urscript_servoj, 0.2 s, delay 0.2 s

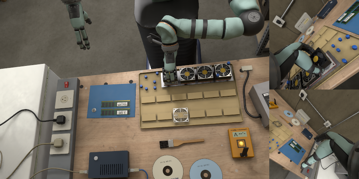R joints 121 86 -70 114 -118 108 -158, 446 -234 1245, 0 0 -100, 100 0 0, 81, tips 13 -10 103, 18 89 104, 3 90 105. L joints 80 35 -68 116 84 -122 136, 464 16 951, 2 -1 -100, -100 -6 -2, 55, tips 13 -5 104, 18 -72 105, 3 -73 105. Torso joints 238. Camera 932 75 1900, -38 -20 -90, -3 98 -20
servoj([2.1044, 1.5031, -1.2243, 1.9874, -2.0664, 1.8814, -2.7563]) # right
rq_move(0) # right
set_thumb([0.013, -0.010, 0.103]) # right
set_index([0.018, 0.089, 0.104]) # right
set_middle([0.003, 0.090, 0.105]) # right
servoj([1.3906, 0.6130, -1.1838, 2.0271, 1.4620, -2.1340, 2.3748]) # left
rq_move(82) # left
set_thumb([0.013, -0.005, 0.104]) # left
set_index([0.018, -0.072, 0.105]) # left
set_middle([0.003, -0.073, 0.105]) # left
set_torso([0.238])

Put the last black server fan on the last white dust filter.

servoj([1.3357, 0.5971, -1.2136, 2.0136, 1.3691, -2.0940, 2.3544]) # left
rq_move(130) # left
set_thumb([0.014, -0.024, 0.102]) # left
set_index([0.018, -0.059, 0.104]) # left
set_middle([0.003, -0.067, 0.104]) # left
